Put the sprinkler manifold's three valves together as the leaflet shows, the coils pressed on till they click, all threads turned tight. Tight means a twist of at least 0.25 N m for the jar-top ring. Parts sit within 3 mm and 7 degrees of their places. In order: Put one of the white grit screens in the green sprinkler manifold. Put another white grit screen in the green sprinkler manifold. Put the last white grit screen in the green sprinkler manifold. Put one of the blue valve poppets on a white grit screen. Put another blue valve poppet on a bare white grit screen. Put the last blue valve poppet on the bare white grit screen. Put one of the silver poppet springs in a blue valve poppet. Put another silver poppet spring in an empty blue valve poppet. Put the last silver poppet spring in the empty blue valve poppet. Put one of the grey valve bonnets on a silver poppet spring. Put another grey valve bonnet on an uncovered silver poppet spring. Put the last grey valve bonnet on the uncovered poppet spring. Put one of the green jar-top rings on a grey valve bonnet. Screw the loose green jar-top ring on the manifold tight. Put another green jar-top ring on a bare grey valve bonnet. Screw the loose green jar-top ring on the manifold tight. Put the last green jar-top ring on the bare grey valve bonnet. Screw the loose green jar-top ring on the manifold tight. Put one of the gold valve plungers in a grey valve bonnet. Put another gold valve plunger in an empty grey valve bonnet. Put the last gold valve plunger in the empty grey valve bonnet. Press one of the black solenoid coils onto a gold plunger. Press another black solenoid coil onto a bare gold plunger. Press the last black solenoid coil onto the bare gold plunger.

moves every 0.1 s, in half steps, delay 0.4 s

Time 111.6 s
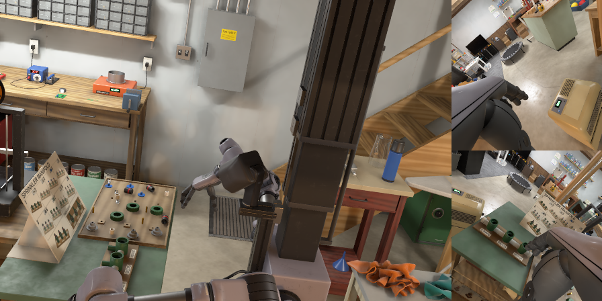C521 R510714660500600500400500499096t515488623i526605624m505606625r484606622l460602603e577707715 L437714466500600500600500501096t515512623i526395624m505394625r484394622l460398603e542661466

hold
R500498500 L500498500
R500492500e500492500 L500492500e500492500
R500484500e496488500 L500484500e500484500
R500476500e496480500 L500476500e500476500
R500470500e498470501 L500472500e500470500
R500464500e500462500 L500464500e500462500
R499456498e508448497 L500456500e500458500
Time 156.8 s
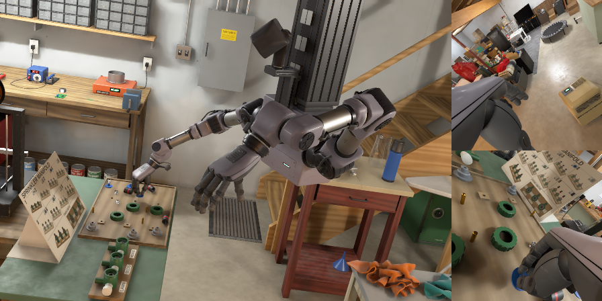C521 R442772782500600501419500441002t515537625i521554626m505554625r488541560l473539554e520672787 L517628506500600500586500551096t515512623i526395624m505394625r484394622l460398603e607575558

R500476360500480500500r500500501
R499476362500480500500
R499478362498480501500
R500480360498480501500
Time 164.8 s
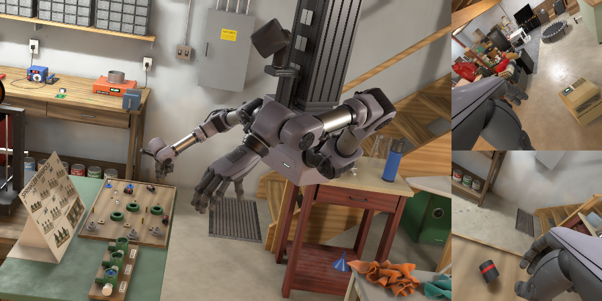C521 R461761811500600500533500594019t515529624i522564625m505564626r489540566l473537559e525670790 L517628506500600500586500551096t515512623i526395624m505394625r484394622l460398603e607575558

hold
R501500497
hold
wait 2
B500499502
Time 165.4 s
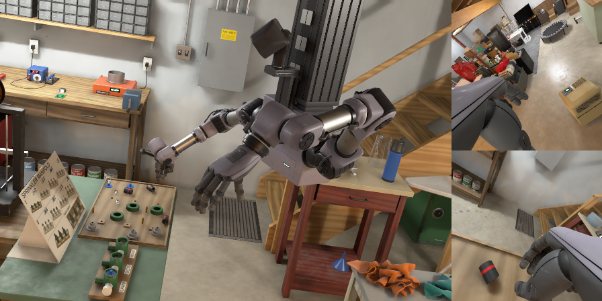C521 R461761811500600500533500595019t515529624i522564625m505564626r489540566l473537559e525671790 L517628506500600500586500551096t515512623i526395624m505394625r484394622l460398603e607575558

B497491509
B494478520
B490463532
B487451542
B485444549
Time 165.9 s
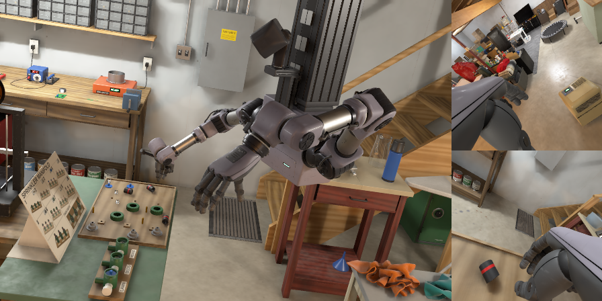C521 R461761811500600500532500595019t515529624i522564625m505564626r489540566l473537559e525671790 L517628506500600500586500551096t515512623i526395624m505394625r484394622l460398603e607575559

B484439555
B484438556
B485438556
B486442552
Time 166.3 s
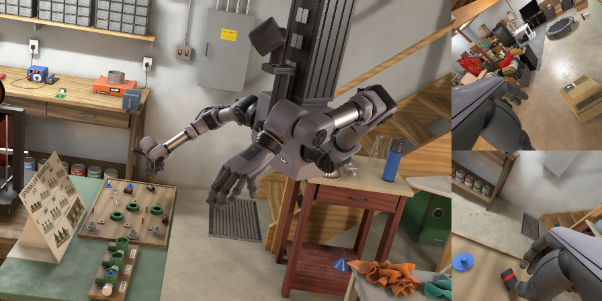C521 R447761813500600500525500597019t515529624i522564625m505564626r489540566l473537559e512671797 L527628514500600500581500558096t515512623i526395624m505394625r484394622l460398603e613575573

B488451543
B490462534
B493476522
B497490510
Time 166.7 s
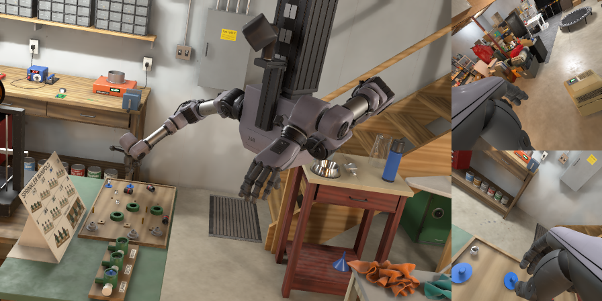C521 R418761814500600500509500600019t515529624i522564625m505564626r489540566l473537559e485671808 L545628531499600500571500570096t515512623i526395624m505394625r484394622l460398603e620575603

hold
hold
hold
hold
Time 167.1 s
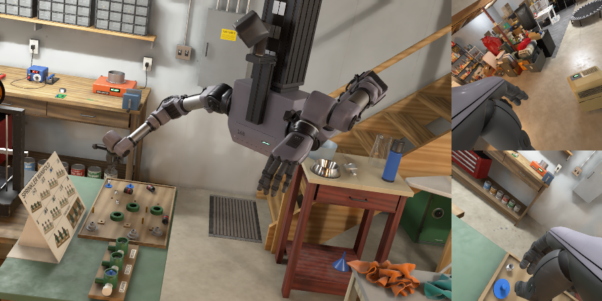C521 R399761812500600500499500600019t515529624i522564625m505564626r489540566l473537559e466671813 L554628543499600500564500577096t515512623i526395624m505394625r484394622l460398603e622575623

hold
R498528501
R498554501
R505566497
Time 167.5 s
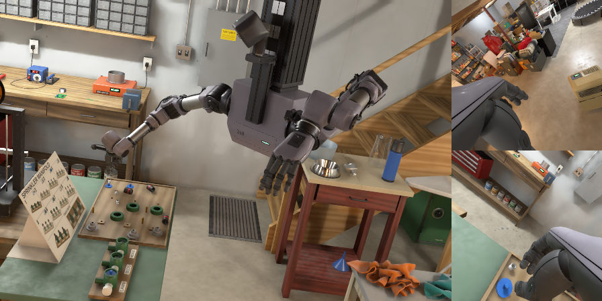C521 R399761811500600500498500600019t515529624i522564625m505564626r489540566l473537559e466671813 L555628543500600500563500577096t515512623i526395624m505394625r484394622l460398603e622575624

R502554499
R500534500
hold
hold
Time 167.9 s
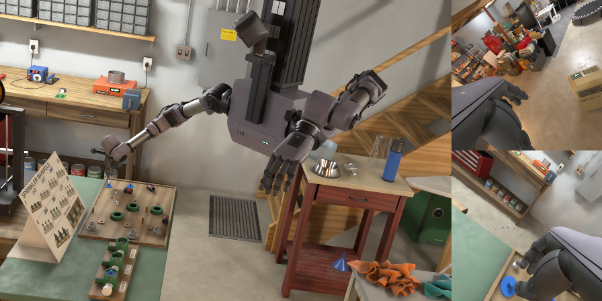C521 R399768811500600500499500600019t515529624i522564625m505564626r489540566l473537559e469679810 L555628543500600500563500577096t515512623i526395624m505394625r484394622l460398603e622575624

hold
R501510502
R501518502
R503522501
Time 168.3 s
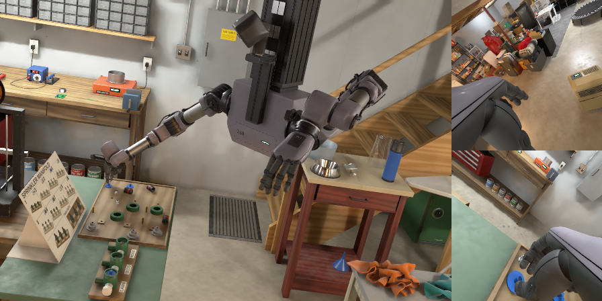C521 R399774811500600500499500600019t515529624i522564625m505564626r489540566l473537559e472689804 L555628544500600500563500577096t515512623i526395624m505394625r484394622l460398603e622575624

R502520499t500501500i500498500m500498500
R500516500t500504500i500495500m500494500
R502512499t500505500
Ri500495500m500494500
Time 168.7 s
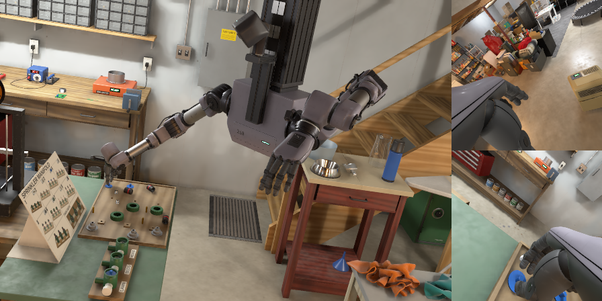C521 R399776812500600500498500600019t515529624i522564625m505564626r489540566l473537559e472690802 L555628544500600500563500577096t515512623i526395624m505394625r484394622l460398603e622575624

Rt500504500i500495500m500494500
Rt500504500i500495500m500494500
Rt500504500i499494500m500494499
Rt500501500i500498500m500498499
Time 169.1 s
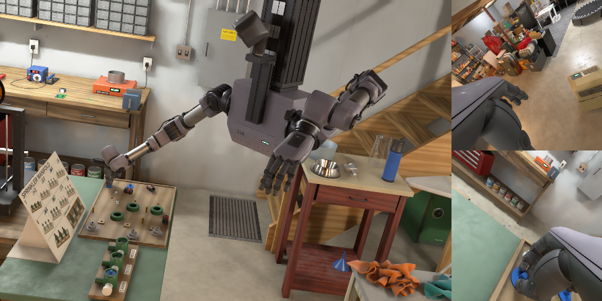C521 R399779812500600500498500600011t515533624i522559625m505558626r489540566l473537559e473693799 L555628544500600500563500577096t515512623i526395624m505394625r484394622l460398603e622575624

Rt500506498i500498499m500497498r500500499l500500499
Rt500508497i500498498m500497498r500500497l500500497
Rt500510497i500496498m500495498
R501496497500498500500t500508498i500495498r500500497
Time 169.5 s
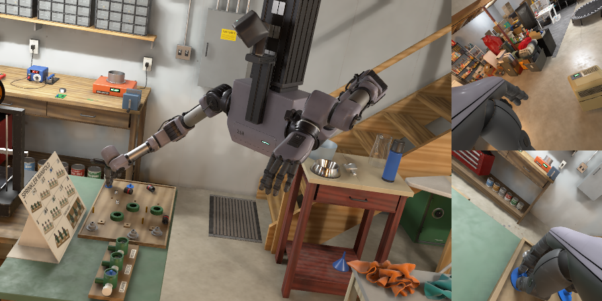C521 R399779812500600500498500600003t515535625i521555626m505553626r489540566l473537559e473693799 L555628544500600500563500577096t515512623i526395624m505394625r484394622l460398603e622575624

R504482481500490500500r500500497l500500498
R509468459500476500500l500500498
R519466423500456500500t501508498r500500497l500500498
R529472393499440498500
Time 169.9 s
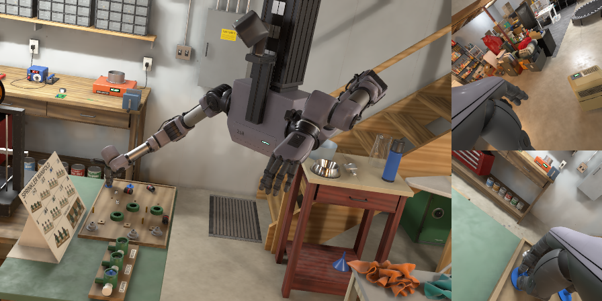C521 R399779812500600500498500600002t515537624i521555625m505553626r489540563l473537556e473693799 L555628544500600500563500577096t515512623i526395624m505394625r484394622l460398603e622575624

R535476375499430498500r500501498l500501498
R535476370499428498500
R535476370500428500500
R532476370498428501500r500501499l500501499
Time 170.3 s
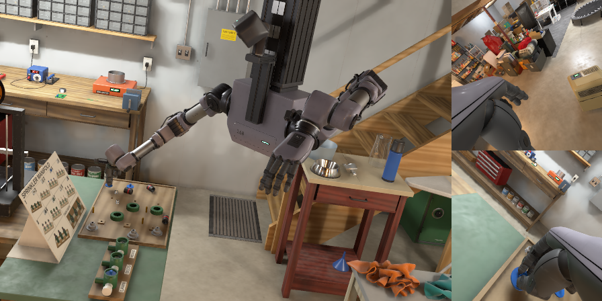C521 R402773800499600500476499597002t515537625i521555625m505553626r489540560l473537554e475689806 L555628544500600500563500577096t515512623i526395624m505394625r484394622l460398603e622575624

R534476368497426499500
R532478370497426499500
R532478370498426501500
R534480368498428501500
